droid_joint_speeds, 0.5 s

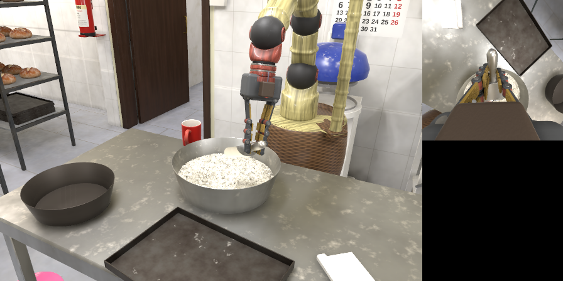R joints -49 13 24 78 1 49 -38, 479 529 1168, 17 22 -96, 98 -6 16, 18. Torso joints 264. Camera 808 1249 1550, -26 -87 -42, -96 29 -1

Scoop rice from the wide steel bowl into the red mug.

[0.13, -0.04, 0.02, 0.03, 0.15, -0.07, -0.39, 1.00, 0.000]
